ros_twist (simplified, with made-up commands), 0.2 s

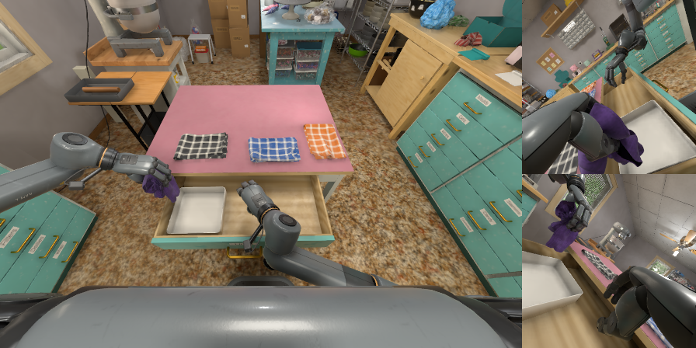R 402 50 152, 41 21 -89, 77 45 46, 34, tips 16 22 123, 26 72 125, 6 72 125, -15 72 121. L 437 334 205, 2 -21 -98, -16 96 -21, 15, tips 18 -31 123, 25 -63 124, 6 -62 125, -14 -58 121. Base. Head 0 54. Camera 123 0 695, 58 0 -81, 0 -100 0

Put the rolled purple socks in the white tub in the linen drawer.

right_twist: {linear: {x: 0.076, y: -0.025, z: 0.020}, angular: {x: -0.12, y: 0.19, z: 0.43}}
right_gripper: {position: 0.035}
right_thumb: {thumb_x: 0.005, thumb_y: -0.003, thumb_z: 0.000}
right_index: {index_x: 0.000, index_y: 0.000, index_z: 0.000}
right_middle: {middle_x: 0.000, middle_y: 0.000, middle_z: 0.000}
right_ring: {ring_x: 0.000, ring_y: 0.000, ring_z: 0.000}
left_twist: {linear: {x: -0.023, y: -0.012, z: -0.051}, angular: {x: 0.04, y: -0.01, z: -0.11}}
left_gripper: {position: 0.014}
left_thumb: {thumb_x: 0.000, thumb_y: 0.000, thumb_z: 0.000}
left_index: {index_x: 0.000, index_y: 0.000, index_z: 0.000}
left_middle: {middle_x: 0.000, middle_y: 0.000, middle_z: 0.000}
left_ring: {ring_x: 0.000, ring_y: 0.000, ring_z: 0.000}
cmd_vel: {linear: {x: 0.000, y: 0.000}, angular: {z: 0.00}}
head: {pan: 0.00, tilt: 0.00}
